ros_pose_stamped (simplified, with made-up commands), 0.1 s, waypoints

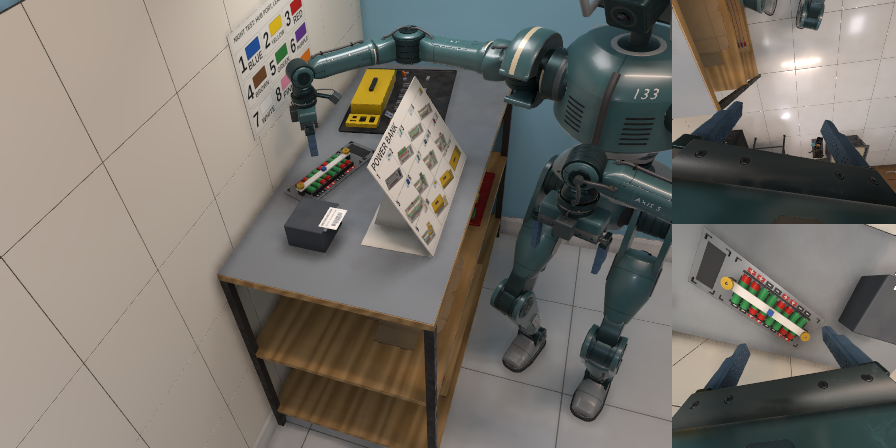R 338 -692 161, 0 0 -100, 66 75 0, 102. L 411 67 223, 0 0 -100, 0 100 0, 110. Base. Camera 1191 310 1044, -49 -55 -68, -66 74 -13
right_pose: {position: {x: 0.3379, y: -0.6925, z: 0.1608}, orientation: {x: -0.355, y: -0.935, z: -0.001, w: 0.001}}
right_gripper: {position: 0.1016}
left_pose: {position: {x: 0.4107, y: 0.0671, z: 0.2227}, orientation: {x: 0.000, y: -1.000, z: 0.000, w: 0.000}}
left_gripper: {position: 0.1100}
base: {forward: 0.0000, left: 0.0000, turn_left: 0.000}

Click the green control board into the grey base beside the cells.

right_pose: {position: {x: 0.3386, y: -0.6919, z: 0.1606}, orientation: {x: -0.349, y: -0.937, z: -0.002, w: -0.001}}
left_pose: {position: {x: 0.4108, y: 0.0671, z: 0.2230}, orientation: {x: 0.000, y: -1.000, z: 0.000, w: 0.000}}
base: {forward: -0.0308, left: -0.0128, turn_left: -0.027}
